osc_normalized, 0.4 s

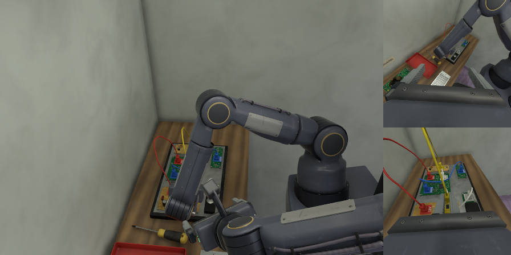R 448 -317 875, -23 -86 -46, -97 26 0, 11. L 429 63 1166, 14 -78 -61, -96 -27 13, 110. Base. Camera 496 543 1778, -6 -79 -61, -99 12 -5

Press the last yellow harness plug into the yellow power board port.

[0.017, 0.007, -0.097, 0.010, 0.011, -0.014, 1.00, 0.000, 0.000, 0.000, 0.000, 0.000, 0.000, -1.00, 0.000, 0.000, 0.000]
